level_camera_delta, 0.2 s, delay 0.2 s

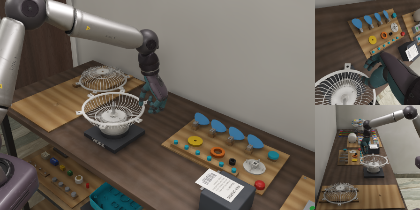R -19 607 995, -47 88 8, 86 47 -18, 25, tips 15 27 124, 24 67 126, 6 67 126, -10 40 66, -21 39 60. Base. Camera 751, 2 52 86, 100 -3 0

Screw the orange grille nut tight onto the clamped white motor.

R532492489499500494537t500482500i500518500m500518500r500500500l500500500
